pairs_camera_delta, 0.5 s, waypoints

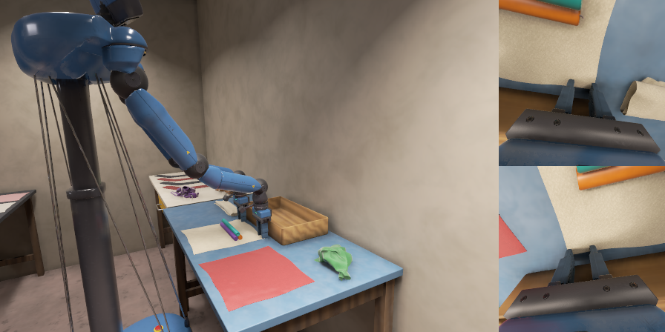R 61 311 1281, 7 98 18, -41 -14 90, 30. L -39 278 1492, 8 98 18, -41 -14 90, 30. Base. Camera 541, -4 -98 -17

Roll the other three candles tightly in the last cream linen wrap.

R: position x=-3 y=+4 z=+7 rotation rx=+0.0 ry=+0.0 rz=+0.1 grip=-14 | L: position x=+3 y=+4 z=-5 grip=-12 | base forward=+0 left=+0 turn_left=+0.0
